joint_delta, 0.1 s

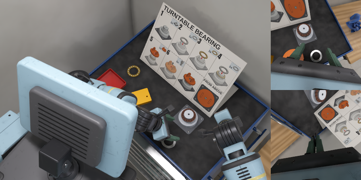R joints 102 70 -79 121 -106 75 -91, 478 -316 196, 57 10 -82, 46 78 41, 5. L joints 79 3 -78 107 -135 82 49, 388 -150 90, 40 -44 -80, -74 -67 0, 73. Torso joints 511. Base. Camera -36 -322 1332, 35 28 -89, 53 -85 -6

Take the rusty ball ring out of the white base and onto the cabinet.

R500500500500501500500496 L522480522406518478463500
